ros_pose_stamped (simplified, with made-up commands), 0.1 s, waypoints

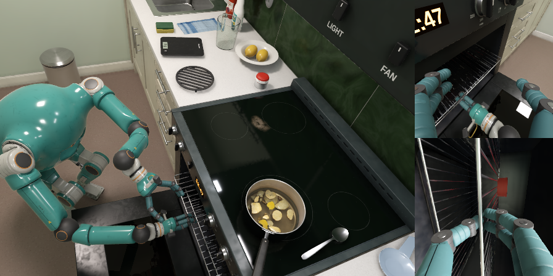R 805 -44 542, 67 71 -22, 14 17 97, 0, tips 0 -10 145, 12 8 146, -12 7 146. L 744 -140 799, 82 -10 -57, -14 -99 -2, 104, tips 0 61 146, 12 -60 147, -12 -60 147. Camera 975 -590 1764, -18 63 -75, 92 38 10
right_pose: {position: {x: 0.8052, y: -0.0442, z: 0.5422}, orientation: {x: 0.284, y: 0.729, z: 0.576, w: 0.236}}
right_gripper: {position: 0.0001}
right_thumb: {thumb_x: 0.0000, thumb_y: -0.0097, thumb_z: 0.1450}
right_index: {index_x: 0.0115, index_y: 0.0078, index_z: 0.1461}
right_middle: {middle_x: -0.0115, middle_y: 0.0073, middle_z: 0.1460}
left_pose: {position: {x: 0.7437, y: -0.1404, z: 0.7992}, orientation: {x: 0.883, y: -0.067, z: 0.464, w: 0.023}}
left_gripper: {position: 0.1042}
left_thumb: {thumb_x: 0.0000, thumb_y: 0.0614, thumb_z: 0.1456}
left_index: {index_x: 0.0115, index_y: -0.0599, index_z: 0.1466}
left_middle: {middle_x: -0.0115, middle_y: -0.0599, middle_z: 0.1466}

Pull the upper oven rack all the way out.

right_pose: {position: {x: 0.7607, y: -0.0874, z: 0.5411}, orientation: {x: 0.284, y: 0.731, z: 0.573, w: 0.238}}
right_gripper: {position: 0.0000}
right_thumb: {thumb_x: 0.0000, thumb_y: 0.0215, thumb_z: 0.1243}
right_index: {index_x: 0.0115, index_y: -0.0167, index_z: 0.1326}
right_middle: {middle_x: -0.0115, middle_y: -0.0167, middle_z: 0.1324}
left_pose: {position: {x: 0.7439, y: -0.1407, z: 0.7989}, orientation: {x: 0.882, y: -0.063, z: 0.466, w: 0.025}}
left_gripper: {position: 0.1036}
left_thumb: {thumb_x: 0.0000, thumb_y: 0.0608, thumb_z: 0.1456}
left_index: {index_x: 0.0115, index_y: -0.0603, index_z: 0.1466}
left_middle: {middle_x: -0.0115, middle_y: -0.0603, middle_z: 0.1466}
